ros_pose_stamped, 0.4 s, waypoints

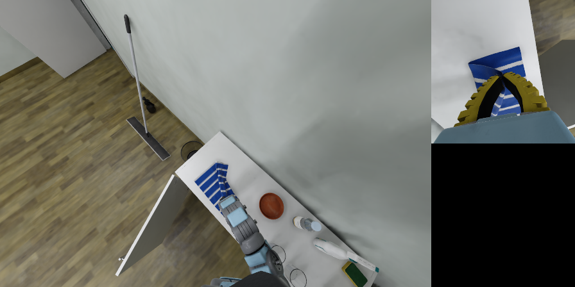R 234 -75 883, -1 -1 -100, -27 96 0, 2. Base. Head -25 69. Camera 271 -23 1845, 33 -15 -93, -42 -91 0
pose: {position: {x: 0.2338, y: -0.0747, z: 0.8827}, orientation: {x: 0.135, y: -0.991, z: 0.002, w: 0.004}}
gripper: {position: 0.0023}
base: {forward: 0.0000, left: 0.0000, turn_left: 0.000}
head: {pan: -0.433, tilt: 1.200}

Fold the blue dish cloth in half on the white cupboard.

pose: {position: {x: 0.2070, y: -0.0544, z: 0.8553}, orientation: {x: 0.135, y: -0.991, z: 0.000, w: 0.002}}
gripper: {position: 0.0052}
base: {forward: 0.0001, left: -0.0001, turn_left: 0.000}
